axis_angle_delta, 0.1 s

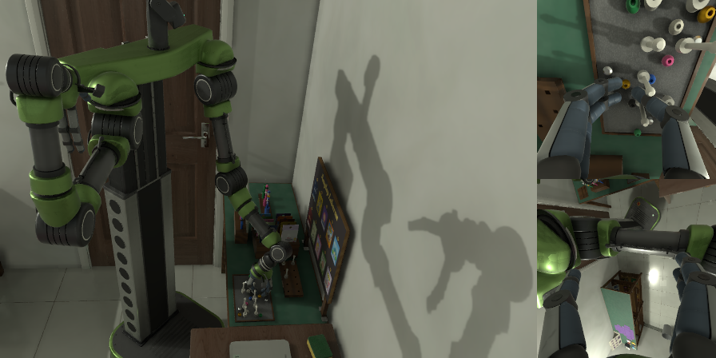R 189 -405 1668, -23 36 -90, 56 -71 -43, 126, tips 0 -75 146, 12 74 147, -12 74 147. L 419 128 760, 4 -1 -100, -80 -60 -2, 13, tips 0 16 146, 12 -14 147, -12 -14 147. Base. Camera 1021 -940 2165, -42 71 -56, 83 55 9

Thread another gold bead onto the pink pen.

right position: 0.0 0.0 0.0
left position: 0.0 0.0 -1.4; rotation: -0.91 0.41 -0.04 0.3; gripper: 1.2; thumb: 0.0 0.0 0.0; index: 0.0 0.0 0.0; middle: 0.0 -0.1 0.0
base: 0.0 0.0 0.0
